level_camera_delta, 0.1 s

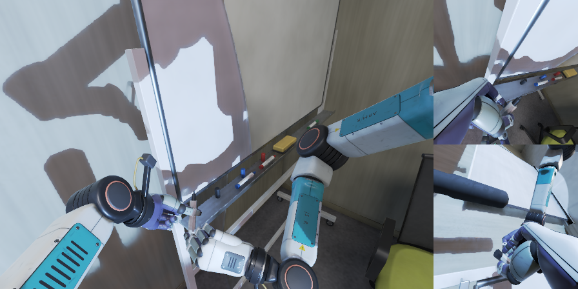R -83 399 309, -60 18 78, -71 -57 -42, 2, tips 13 31 122, 16 63 122, 7 33 71, -8 29 65, -17 31 57. L -81 361 349, 83 53 17, 48 -53 -70, 0, tips 15 -37 121, 16 -59 122, 7 -33 71, -8 -28 64, -17 -31 57. Camera 1419, -3 47 88, 100 7 0

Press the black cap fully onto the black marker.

R501500500500500500507t501495500i499505501m500501508r499501507l500500505 L501500500500500500500t503484493i502513496m500500500r500500499l501500501
